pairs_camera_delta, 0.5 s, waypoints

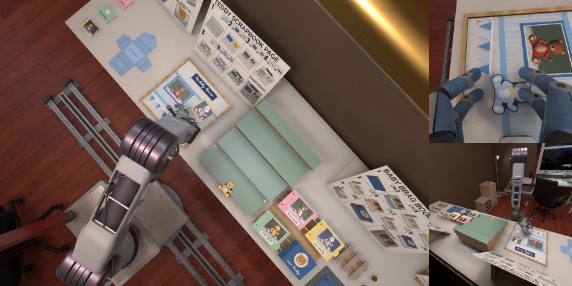R -198 -139 1170, -38 -37 85, 76 -64 6, 56, tips 18 -36 146, 18 35 146, -18 37 145, -18 -36 147. Base. Camera 1192, -1 -6 -100

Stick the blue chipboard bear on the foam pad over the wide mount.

position x=-21 y=+17 z=-3 rotation rx=-1.0 ry=-1.0 rz=+0.1 grip=+1 thumb thumb_x=+0 thumb_y=+0 thumb_z=+0 index index_x=+0 index_y=+0 index_z=+0 middle middle_x=+0 middle_y=+0 middle_z=+1 ring ring_x=+0 ring_y=+0 ring_z=-1 | base forward=+0 left=+0 turn_left=+0.0
